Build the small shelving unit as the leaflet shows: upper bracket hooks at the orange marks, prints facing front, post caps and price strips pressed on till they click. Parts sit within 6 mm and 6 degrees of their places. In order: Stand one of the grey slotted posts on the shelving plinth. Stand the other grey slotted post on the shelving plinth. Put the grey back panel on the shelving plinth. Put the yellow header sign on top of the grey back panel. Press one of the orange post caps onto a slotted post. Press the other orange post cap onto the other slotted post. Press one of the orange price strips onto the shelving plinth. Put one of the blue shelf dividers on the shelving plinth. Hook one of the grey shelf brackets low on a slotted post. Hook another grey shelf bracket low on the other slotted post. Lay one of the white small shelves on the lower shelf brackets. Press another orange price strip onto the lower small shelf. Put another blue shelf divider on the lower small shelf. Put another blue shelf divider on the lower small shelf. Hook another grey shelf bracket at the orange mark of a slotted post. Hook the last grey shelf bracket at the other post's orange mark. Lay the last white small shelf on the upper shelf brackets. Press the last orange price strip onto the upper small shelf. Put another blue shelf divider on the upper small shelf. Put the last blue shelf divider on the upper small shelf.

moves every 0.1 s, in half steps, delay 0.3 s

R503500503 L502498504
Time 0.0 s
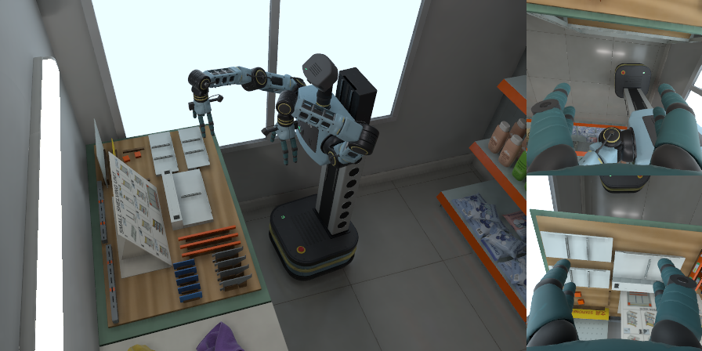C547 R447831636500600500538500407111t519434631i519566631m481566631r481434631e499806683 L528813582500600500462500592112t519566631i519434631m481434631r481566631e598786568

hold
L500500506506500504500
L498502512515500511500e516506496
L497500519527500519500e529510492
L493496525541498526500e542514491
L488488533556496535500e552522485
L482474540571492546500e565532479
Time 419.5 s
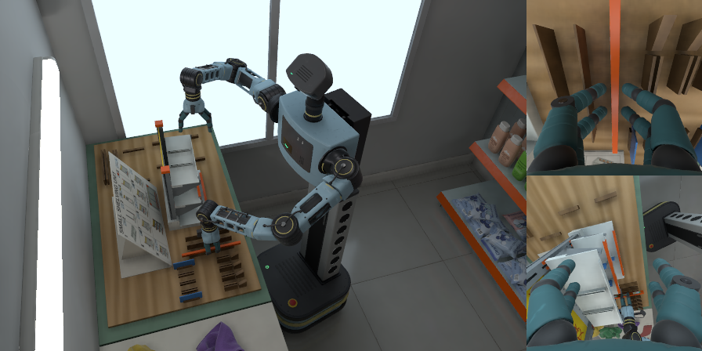C547 R441822621501599486600500502102t518440631i519559631m481559631r481441631e478799687 L460890521500600500528500404016t519516631i519484631m481483631r481517631e530820492

Lt500499500i500506500m500505500r500495500
Lt500497498i500503498m500502499r500498499
Lt500487493i500520490m500517491r500483491
Lt500476486i500533477m500531479r500468479
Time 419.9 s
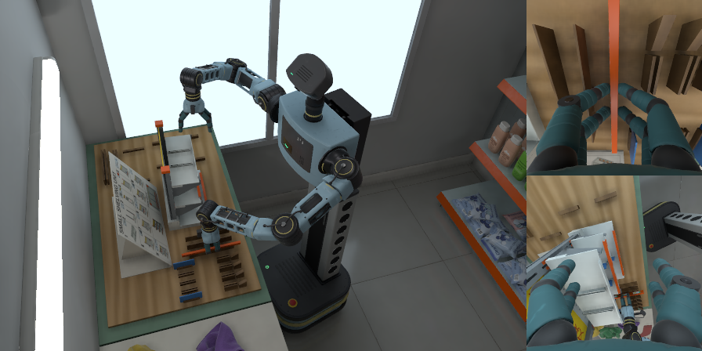C547 R441822621501599486600500502102t518440631i519559631m481559631r481441631e478799687 L460890521500600500528500404007t519511632i519488632m481488631r481512631e530820492

Lt500471481i500541467m500539469r500460469
Lt500472482m500538471r500461471
Li500540468r500462471
L504496500t500473483
L504480500m500538471
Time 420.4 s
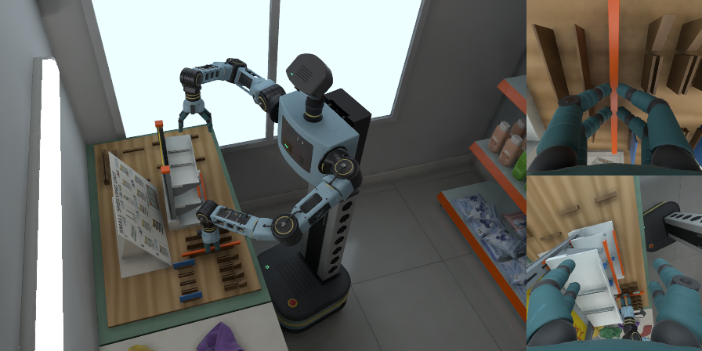C547 R441822621501599486600500502102t518440631i519559631m481559631r481441631e478799687 L460890521500600500528500404003t519509630i519490631m481491630r481510630e530820492

L502462499
L502452499
L502452499e496476491
L503466501
L502480499
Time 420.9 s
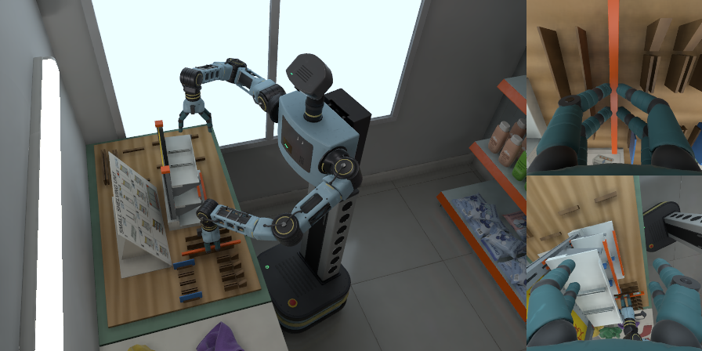C547 R441822621501599486600500502102t518440631i519559631m481559631r481441631e478799687 L460887521500600500528500404003t519509630i519490631m481491630r481510630e530819491

hold
hold
hold
L521486489500506500500
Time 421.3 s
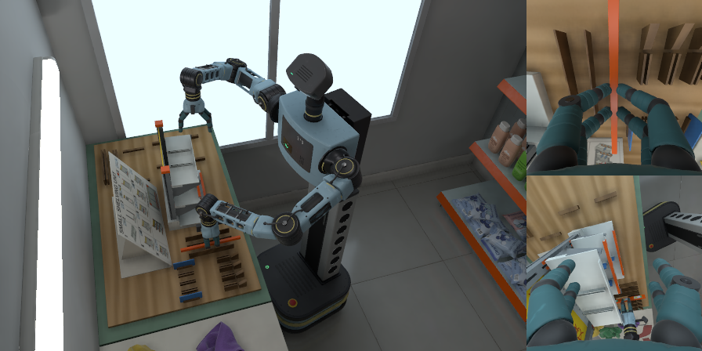C547 R441822621501599486600500502102t518440631i519559631m481559631r481441631e478799687 L460881521500600500528500404003t519509630i519490631m481491630r481510630e530816490

L541474474500516500500
L567458457500526500500
L583446446500534500500
L597438438499540498500
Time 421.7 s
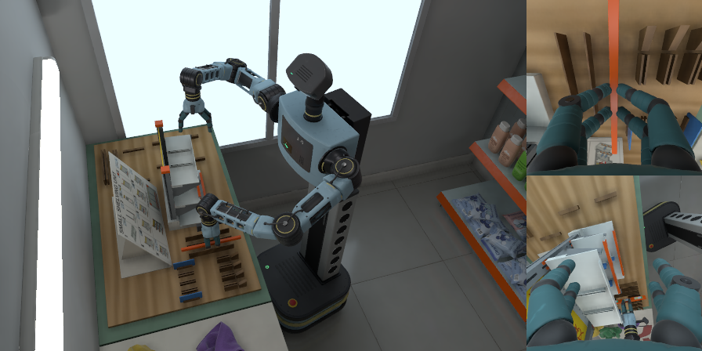C547 R441822621501599486600500502102t518440631i519559631m481559631r481441631e478799687 L462880521500600500526500403003t519509630i519490631m481491630r481510630e530816489

L602434433501542497500
L606434432501544497500
L606432432501544497500e604456437
L606432432499546498500
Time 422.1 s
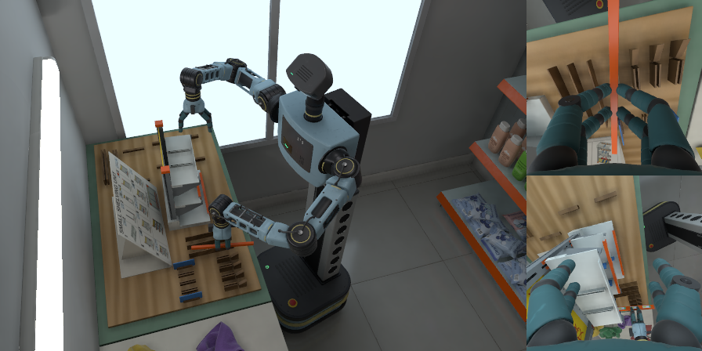C547 R441822621501599486600500502102t518440631i519559631m481559631r481441631e478799687 L475872512499600500507500400003t519509630i519490631m481491630r481510630e541812478

L606432432501544497500
L606432432500544496500
L608432431500544496500
L606434432498546496500
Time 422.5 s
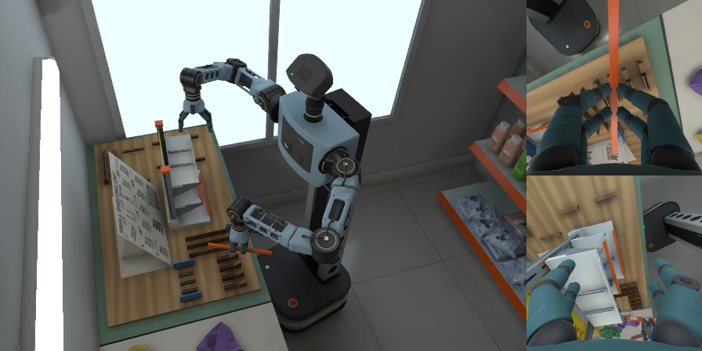C547 R441822621501599486600500502102t518440631i519559631m481559631r481441631e478799687 L491861501499600500482500402003t519509630i519490631m481491630r481510630e558806467

L606434432499546498500
L607432434499544498500
L607432434501544497500
L605434435500542496500t500473484i500541467m500538470
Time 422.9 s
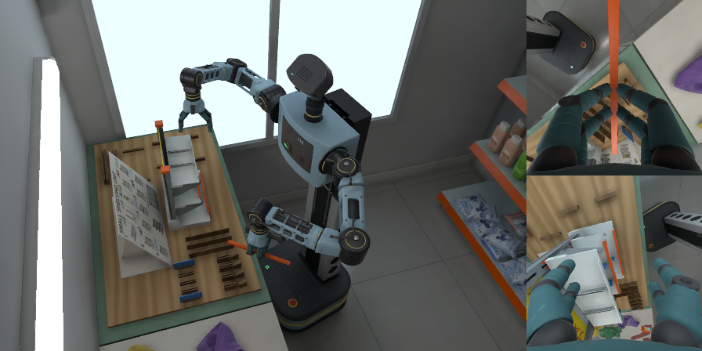C547 R441822621501599486600500502102t518440631i519559631m481559631r481441631e478799687 L508850490499600500458500409003t519509630i519490631m481491630r481510630e577800463

L597438438501542497500
L581448449499534498500
L562460461499526498500
L540474477499516498500
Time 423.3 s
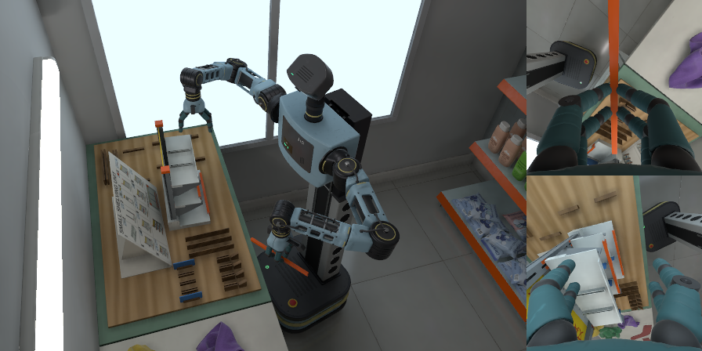C547 R441822621501599486600500502102t518440631i519559631m481559631r481441631e478799687 L525839479500600500438500422003t519509630i519490631m481491630r481510630e598794464

hold
hold
hold
hold
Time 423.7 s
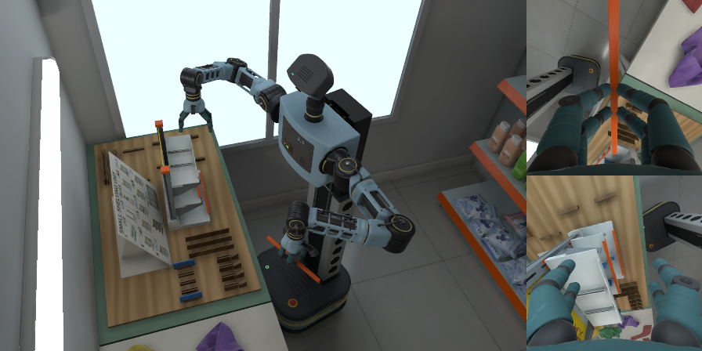C547 R441822621500599486600500502102t518440631i519559631m481559631r481441631e478799687 L535833473500600500427500431003t519509630i519490631m481491630r481510630e609791469

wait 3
L503500501
hold
hold
R503496501 L503496501
R503488501e500488500 L503490501e497488499
R503482501e500482500 L501482502t500474485e497482499
R503484501e500484500 L501484502e497482499
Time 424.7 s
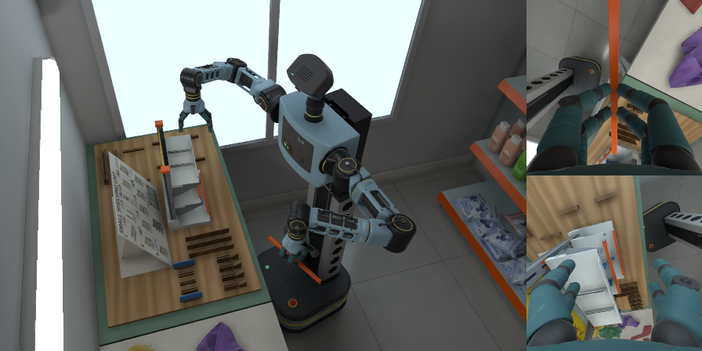C547 R441822621500599486600500502102t518440631i519559631m481559631r481441631e478799687 L535832473501600500427501432003t519509630i519490631m481491630r481510630e610791469

Re500490500
L503496501
hold
hold
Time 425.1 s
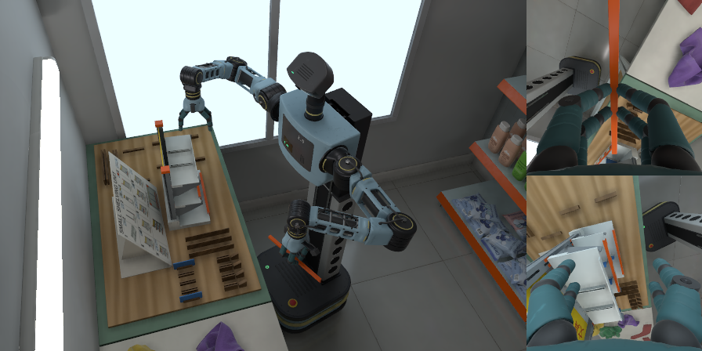C547 R441820621500599486600500502102t518440631i519559631m481559631r481441631e478797687 L535830473501600500427501432003t519509630i519490631m481491630r481510630e610789469

B500500498
B499501490
B497502477
B496503463
B495504451
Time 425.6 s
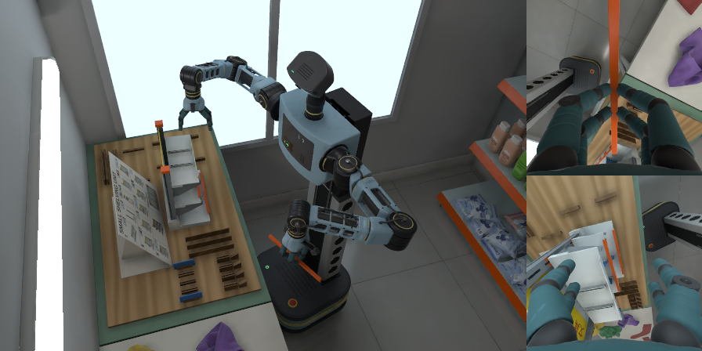C547 R441819621500599486600500502102t518440631i519559631m481559631r481441631e479796687 L535830473501600500427501432003t519509630i519490631m481491630r481510630e610788469

B494504441
B493505433
B492506429
B492506428
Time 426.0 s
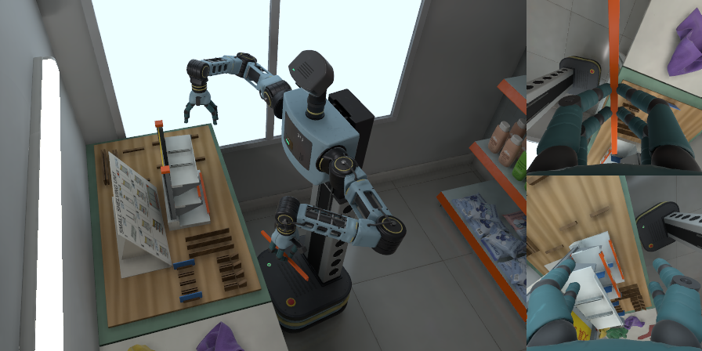C547 R447819634499599487600500492102t518440631i519559631m481559631r481441631e491796695 L525830477501600500420501440003t519509630i519490631m481491630r481510630e599788465

B493505431
B493505437
B494504445
B495503456
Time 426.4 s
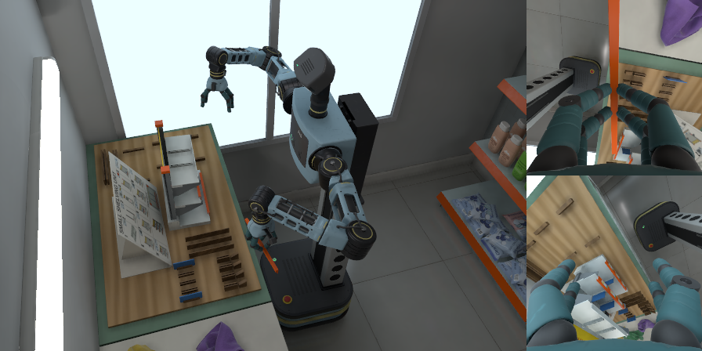C547 R463819657496599487596500471102t518440631i519559631m481559631r481441631e519797708 L505830487501600500409501458003t519509630i519490631m481491630r481510630e575788460

B497502469
B498501484
hold
hold
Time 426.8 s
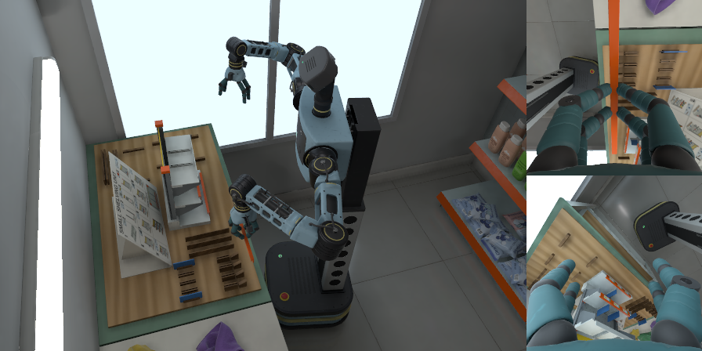C547 R479819673494599488589500455102t518440631i519559631m481559631r481441631e543796714 L492830498501600500403501475003t519509630i519490631m481491630r481510630e556788459

hold
hold
hold
L493498520
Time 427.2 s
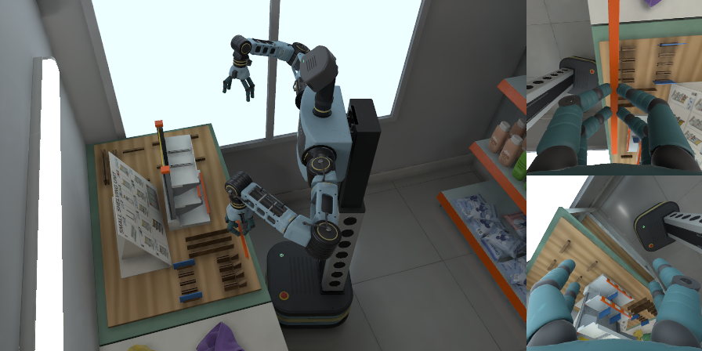C547 R482819676494599488588500452102t518440631i519559631m481559631r481441631e547796714 L490830500501600500403501477003t519509630i519490631m481491630r481510630e553788460

L482496544
L466494575
L456492597
L447492613
L446490620t499474486i500541466
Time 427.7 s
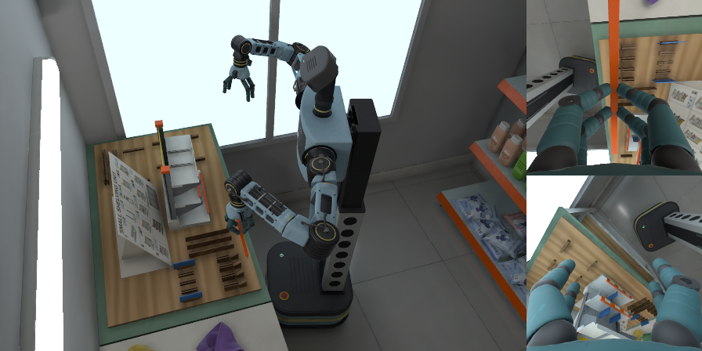C547 R482819675494599488588500452102t518440631i519559631m481559631r481441631e547796714 L489830503501600500403501477003t519509630i519490631m481491630r481510630e550789460

L445490623
L445490623e377502575
L445490623e386496585
L445490623e396490589
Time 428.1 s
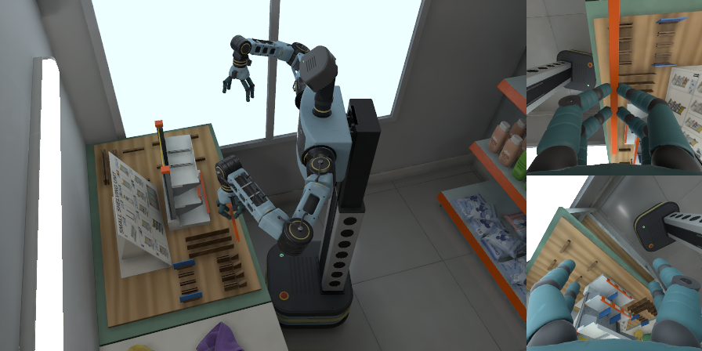C547 R482819675494599488588500452102t518440631i519559631m481559631r481441631e547796714 L480829520501600500403501477003t519509630i519490631m481491630r481510630e530791465

Re500498500 L445492623e407476595
L445490623e418474599
L445490623e425476607
L445490623e433480615
